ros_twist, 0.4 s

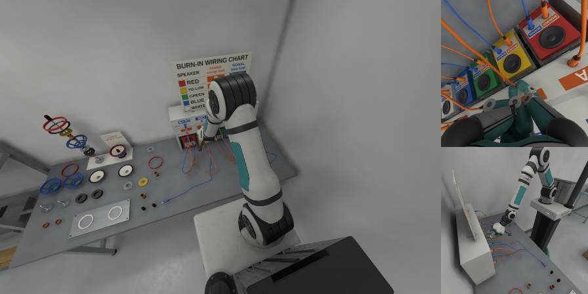R 689 42 171, 69 -4 -72, 72 -1 69, 26, tips 0 41 57, -14 9 69, 9 7 145, -9 7 144, 11 0 74. Base. Camera 12 163 918, 57 -20 -80, -33 -94 0

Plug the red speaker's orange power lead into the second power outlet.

twist: {linear: {x: 0.027, y: -0.001, z: 0.014}, angular: {x: 0.00, y: 0.00, z: 0.00}}
gripper: {position: 0.025}
thumb: {thumb_x: 0.000, thumb_y: 0.000, thumb_z: 0.000}
index: {index_x: 0.000, index_y: 0.000, index_z: 0.000}
middle: {middle_x: 0.002, middle_y: 0.004, middle_z: 0.002}
ring: {ring_x: -0.003, ring_y: 0.003, ring_z: 0.002}
little: {little_x: 0.000, little_y: 0.000, little_z: 0.000}
cmd_vel: {linear: {x: 0.000, y: 0.000}, angular: {z: 0.000}}
